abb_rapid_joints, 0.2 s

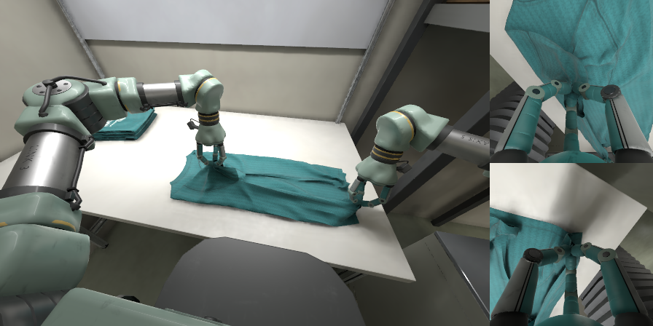R joints 95 50 -95 101 -117 119 21, 444 -279 67, -24 0 -97, -96 17 24, 1, tips 0 -9 143, 8 4 143, -7 3 142. L joints 103 38 -101 96 -109 110 27, 488 198 104, -14 0 -99, 99 9 -14, 2, tips 0 10 143, 7 -4 142, -8 -4 143. Torso joints 262. Base. Camera 107 15 501, 70 14 -70, 19 -98 0
T_ROB_R: MoveAbsJ [95.2,49.7,-95.4,100.9,-116.8,119.2,21.0], vmax, fine, tool0;
T_ROB_R: g_MoveTo 1.3;
T_ROB_R: Set_thumb [0.0,-9.3,143.5];
T_ROB_R: Set_index [7.9,3.7,142.7];
T_ROB_R: Set_middle [-7.1,3.4,142.1];
T_ROB_L: MoveAbsJ [103.3,37.7,-100.5,96.3,-109.0,110.2,26.6], vmax, fine, tool0;
T_ROB_L: g_MoveTo 1.9;
T_ROB_L: Set_thumb [0.0,10.0,143.1];
T_ROB_L: Set_index [7.1,-4.1,141.9];
T_ROB_L: Set_middle [-7.5,-4.2,142.9];
Set_torso [261.6];
Set_base [0.0,0.0,0.0];

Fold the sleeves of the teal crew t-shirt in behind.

T_ROB_R: MoveAbsJ [95.0,49.1,-95.7,99.6,-116.7,119.3,20.2], vmax, fine, tool0;
T_ROB_R: g_MoveTo 24.8;
T_ROB_R: Set_thumb [0.0,13.2,127.7];
T_ROB_R: Set_index [-21.0,-11.5,117.7];
T_ROB_R: Set_middle [20.8,-11.4,118.1];
T_ROB_L: MoveAbsJ [102.9,36.7,-101.4,94.1,-108.7,110.6,24.6], vmax, fine, tool0;
T_ROB_L: g_MoveTo 22.9;
T_ROB_L: Set_thumb [0.0,-11.9,127.8];
T_ROB_L: Set_index [-19.8,11.3,117.9];
T_ROB_L: Set_middle [20.0,11.3,117.9];
Set_base [-0.1,0.1,0.0];
